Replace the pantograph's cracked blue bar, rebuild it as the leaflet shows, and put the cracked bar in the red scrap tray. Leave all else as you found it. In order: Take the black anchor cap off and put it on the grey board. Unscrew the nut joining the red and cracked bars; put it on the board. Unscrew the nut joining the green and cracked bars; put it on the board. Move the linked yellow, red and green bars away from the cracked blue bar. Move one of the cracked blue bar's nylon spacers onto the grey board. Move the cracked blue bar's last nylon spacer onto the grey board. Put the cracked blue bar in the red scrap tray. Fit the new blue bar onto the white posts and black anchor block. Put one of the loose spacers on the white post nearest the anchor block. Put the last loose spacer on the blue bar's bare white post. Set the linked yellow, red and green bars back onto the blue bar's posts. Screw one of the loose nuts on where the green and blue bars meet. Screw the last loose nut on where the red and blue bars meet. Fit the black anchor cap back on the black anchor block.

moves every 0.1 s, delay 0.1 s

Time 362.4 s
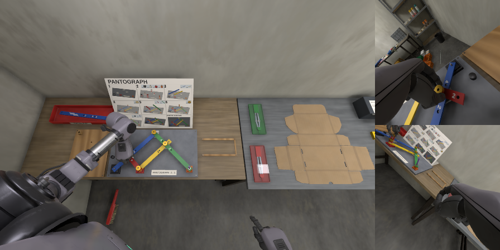C568 R569694216500600500482500598000t533578595i526610621m505540564r489537559l473536554e538632123 L422724298501600501507499600017t516471624i522439625m505439625r488457556l472460551e398644255 E535568

L500500500500519501500t500490498i500505499m500504499
L501500500500508501500t500501500i500499500m500499500
L500500500500501501500
L501500500500498501500
L501500500500489500500t500500499i500499500m500499500
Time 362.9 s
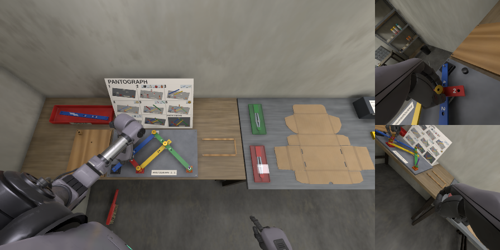C568 R569694216500600500482500598000t533578595i526610621m505540564r489537559l473536554e538632123 L422724298500600500529500596021t516473624i522437626m505438626r488457556l472460551e407648252 E535568

L500500500500478500500t500502500i500498500m500498500
L500500501500463500500t500504500i501494500m500494500r500501502l500501502
L500500501500451500500t499503500i501495499r500502506l501502505
L499499500500444499500t499501500i500497499r500502508l501502506
L499499500500442499500t499498500r500502506l500501505
